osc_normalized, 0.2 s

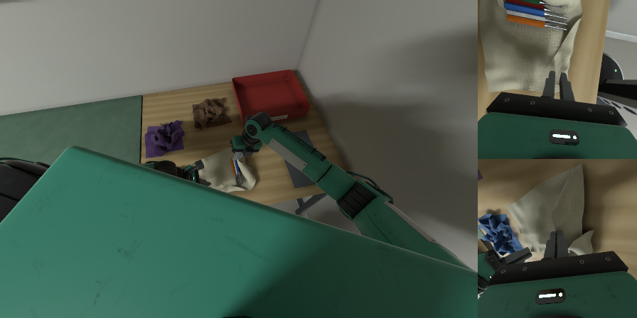R 472 144 84, -17 31 -94, 47 -81 -35, 2. L 323 223 48, 27 -46 -85, -87 -50 0, 10. Base. Head 18 62. Camera 115 22 779, 44 14 -88, 31 -95 0

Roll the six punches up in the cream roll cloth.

[-0.024, 0.032, -0.027, -0.101, -0.056, -0.008, 0.98, 0.065, 0.046, 0.020, 0.007, 0.002, -0.001, 0.81, 0.000, 0.000, 0.000, 0.000, 0.000]
